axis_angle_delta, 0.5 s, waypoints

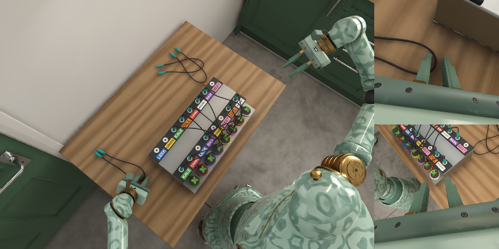R 474 -358 279, 19 68 -71, 96 -28 -1, 30. L 532 292 17, 28 -58 -76, -90 -44 0, 20. Base. Camera 364 261 1030, 22 -24 -95, -63 -77 5

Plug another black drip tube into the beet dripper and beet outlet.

right position: 0.1 0.0 0.0
left position: 0.0 0.0 -0.2; rotation: -0.80 -0.33 0.50 0.4
base: 0.0 0.0 0.0
